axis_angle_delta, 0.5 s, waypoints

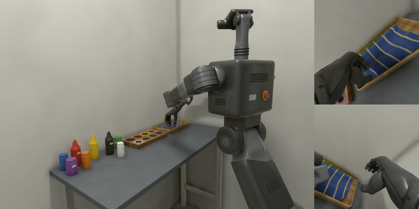R 656 -229 214, 38 14 -91, 86 31 41, 52, tips 15 13 124, 21 80 125, 4 80 125, -13 81 122, -28 83 109. L 607 -53 55, -4 -1 -100, -96 -26 4, 21, tips 15 -28 125, 21 -64 125, 4 -64 126, -13 -65 122, -28 -67 109. Base. Camera -572 827 448, 84 -53 -16, -54 -84 -3

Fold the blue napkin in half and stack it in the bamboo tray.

right position: 0.0 0.0 -0.1; rotation: 0.45 0.89 -0.02 0.4; gripper: 5.2; thumb: 0.0 0.0 0.0; index: 0.0 0.0 0.0; middle: 0.0 0.1 0.0; ring: 0.0 0.1 0.0; little: 0.0 0.0 0.0
left position: -1.6 -1.4 0.4; rotation: 0.04 0.04 1.00 3.2; gripper: 2.2; thumb: 0.0 -0.1 -0.1; index: 0.0 -0.1 0.0; middle: 0.0 0.0 0.0; ring: 0.0 0.0 0.0; little: 0.0 -0.1 0.0
base: 0.0 0.0 0.0
